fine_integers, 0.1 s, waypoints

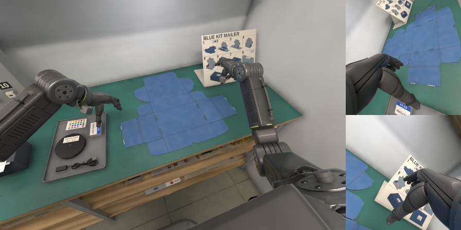R 636 -446 958, 44 -6 -90, 89 -13 44, 81, tips 13 -10 103, 18 89 104, 3 90 105, -11 90 102, -24 88 86. L 539 65 965, -8 5 -100, -62 78 9, 81, tips 13 10 103, 18 -89 104, 3 -90 105, -11 -90 102, -24 -88 86. Base. Head -20 50. Camera 127 -27 1398, 60 -22 -77, -34 -94 0
63562,-44626,95798,20974,18068,4216,8060,1260,-1041,10328,1773,8905,10425,333,8967,10526,-1053,8997,10215,-2364,8790,8573,53932,6494,96504,10237,-29030,-1208,8060,1268,1037,10329,1772,-8905,10425,335,-8955,10524,-1052,-9010,10210,-2362,-8790,8572,0,0,0,-3481,8730

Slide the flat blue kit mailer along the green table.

63640,-44611,95781,20897,18154,4329,8060,1252,-1034,10330,1776,8898,10428,329,8961,10529,-1056,8989,10218,-2365,8784,8576,52890,7085,92457,10441,-28780,-528,8060,1268,1037,10329,1772,-8905,10425,335,-8955,10525,-1052,-9010,10210,-2362,-8790,8572,19,49,-13,-3348,8587
